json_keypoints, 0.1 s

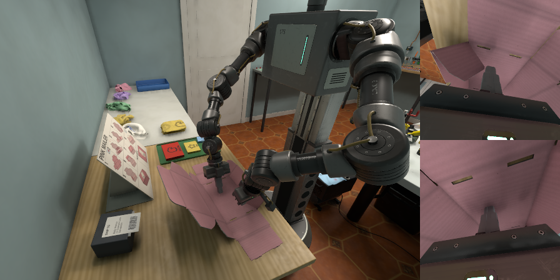R 475 120 18, -2 43 -90, -100 -4 0, 0. L 428 242 56, 0 -34 -94, 99 11 -4, 0. Base. Camera 729 685 667, -29 -80 -53, -94 35 0
{"right": {"points": [476.7, 68.7, 126.3, 484.6, 120.3, 17.8, 464.6, 119.5, 17.8]}, "left": {"points": [428.3, 283.2, 168.8, 438.3, 243.1, 55.7, 418.4, 240.9, 56.5]}, "base": [0.0, 0.0, 0.000]}

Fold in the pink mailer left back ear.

{"right": {"points": [476.7, 69.4, 120.5, 484.7, 120.4, 11.7, 464.7, 119.6, 11.7]}, "left": {"points": [446.7, 354.1, 163.5, 462.8, 299.8, 57.3, 443.0, 297.4, 57.3]}, "base": [-0.1, 0.0, 0.000]}
